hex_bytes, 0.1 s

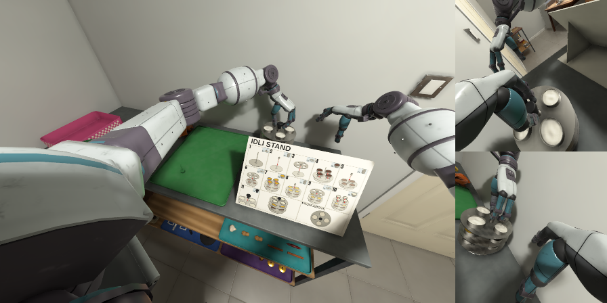R 501 435 625, -6 98 21, -27 -21 94, 119, tips 21 -14 152, 30 130 154, 6 130 154. L 285 457 703, 1 100 1, -92 1 40, 26, tips 22 -35 153, 34 -81 155, 9 -81 154. Base. Head 42 43. Camera 629, 0 69 73, 100 0 0

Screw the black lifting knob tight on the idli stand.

800800800800800800000800800800800800800800800800800800800800800800E88800800800800800800800800800800800800800800
